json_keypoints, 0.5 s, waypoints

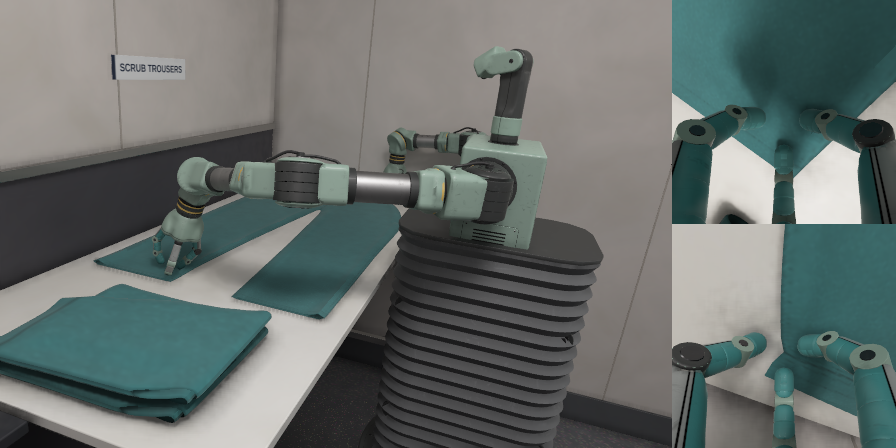R 396 -636 815, 1 0 -100, 100 -1 1, 30, tips 0 -26 145, 19 11 144, -19 11 144. L 715 310 819, 35 0 -94, -48 -86 -17, 34, tips 0 24 146, 23 -13 146, -21 -12 146. Base. Camera 25 1210 1299, 29 -91 -31, -94 -33 8
{"right": {"points": [395.2, -636.5, 934.7, 371.0, -636.1, 814.5, 421.2, -636.7, 814.8], "thumb": [0.0, -25.6, 145.3], "index": [19.1, 11.1, 144.5], "middle": [-18.8, 11.0, 144.5]}, "left": {"points": [673.7, 310.3, 932.1, 702.3, 286.9, 814.8, 728.0, 333.3, 824.2], "thumb": [0.0, 23.8, 145.8], "index": [23.1, -13.2, 146.3], "middle": [-21.0, -12.3, 145.7]}, "base": [0.0, 0.0, 0.000]}

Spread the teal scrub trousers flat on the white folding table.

{"right": {"points": [396.4, -636.4, 933.8, 373.3, -635.5, 813.8, 419.2, -635.7, 813.8], "thumb": [0.0, -19.3, 145.1], "index": [14.2, 8.5, 144.4], "middle": [-15.2, 9.1, 144.3]}, "left": {"points": [671.9, 309.7, 929.1, 699.2, 286.2, 811.5, 725.4, 332.9, 820.8], "thumb": [0.0, 20.6, 140.2], "index": [-11.4, 6.6, 128.6], "middle": [12.1, 6.8, 128.7]}}
